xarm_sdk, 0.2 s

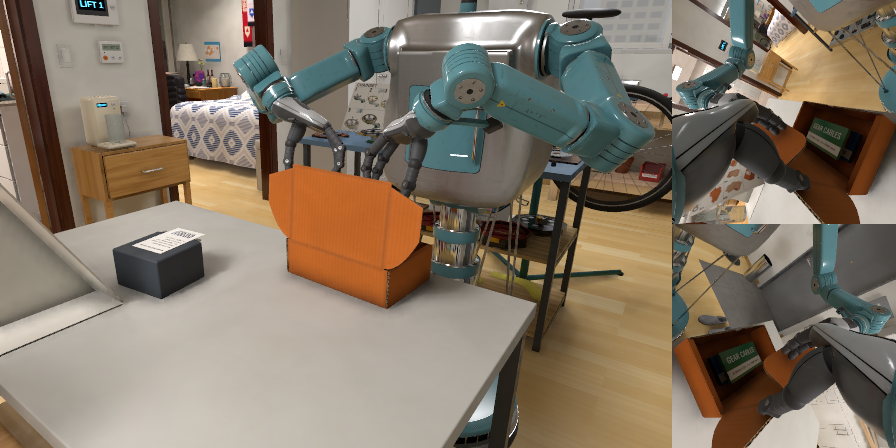R 503 -81 210, 21 20 -96, -40 91 11, 80, tips 14 -1 124, 21 94 126, 4 94 126. L 502 89 209, 21 -19 -96, 38 92 -10, 80, tips 14 0 125, 21 -94 126, 4 -95 125. Base. Camera 1159 505 415, -73 -59 -34, -63 78 1
right.set_servo_cartesian([503.1, -80.9, 209.6, 173.7, 15.6, -158.2])
right.set_gripper_position(706)
right.move_thumb(14.1, -0.7, 124.0)
right.move_index(21.0, 93.6, 125.6)
right.move_middle(3.9, 94.3, 125.7)
left.set_servo_cartesian([501.5, 88.9, 209.0, -173.9, 15.3, 159.3])
left.set_gripper_position(710)
left.move_thumb(14.4, 0.4, 124.6)
left.move_index(21.1, -94.1, 125.6)
left.move_middle(4.0, -95.4, 125.2)
base.move(0.0, 0.0, 0.0)

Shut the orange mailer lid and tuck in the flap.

right.set_servo_cartesian([501.3, -84.1, 212.2, 178.6, 11.7, -157.0])
right.set_gripper_position(701)
right.move_thumb(15.1, -0.7, 124.0)
right.move_index(21.0, 93.7, 125.5)
right.move_middle(4.0, 92.9, 126.0)
left.set_servo_cartesian([499.4, 93.2, 211.5, -178.5, 11.5, 158.4])
left.set_gripper_position(693)
left.move_thumb(14.6, 0.2, 124.7)
left.move_index(21.0, -93.6, 125.7)
left.move_middle(4.7, -92.6, 125.9)
